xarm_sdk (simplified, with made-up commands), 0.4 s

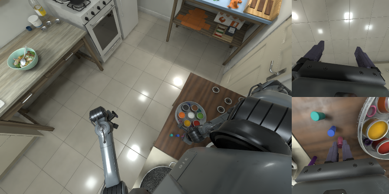R 22 -259 56, 0 0 -100, 20 -98 0, 17. L 462 33 149, 0 0 -100, 0 100 0, 94. Base. Camera 199 -40 940, 25 -26 -93, -72 -69 0
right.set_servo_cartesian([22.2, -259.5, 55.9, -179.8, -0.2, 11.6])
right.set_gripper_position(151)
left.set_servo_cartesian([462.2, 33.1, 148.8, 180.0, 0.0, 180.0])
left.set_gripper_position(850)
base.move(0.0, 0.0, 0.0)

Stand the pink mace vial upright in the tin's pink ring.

right.set_servo_cartesian([37.5, -273.8, 105.0, -179.9, -0.2, 11.6])
right.set_gripper_position(108)
base.move(0.0, -0.1, 0.0)
